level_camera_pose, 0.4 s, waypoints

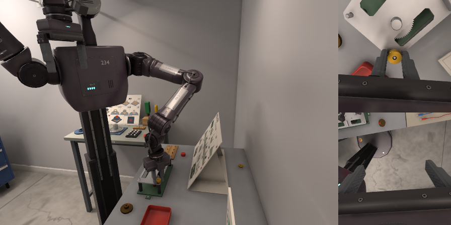R -299 16 561, 0 100 0, -29 0 -96, 110. L -77 539 703, 0 100 0, 89 0 46, 25. Base. Camera 622, -2 30 95, 100 5 0
R425504390500600500471500404110 L481635426500600500589500546025 B500500500

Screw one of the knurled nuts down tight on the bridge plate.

L481635426500600500591500459019
